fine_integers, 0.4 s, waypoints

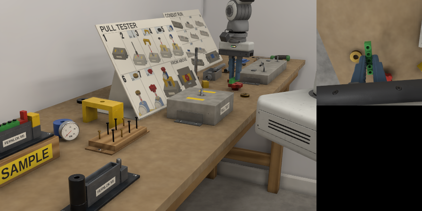R 508 -7 74, 0 0 -100, 87 49 0, 11. Camera -588 860 362, 85 -44 -28, -46 -89 0
50835,-673,7381,-15793,-27146,-14,1123

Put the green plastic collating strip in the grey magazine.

45006,5487,11439,-15598,-27223,100,41
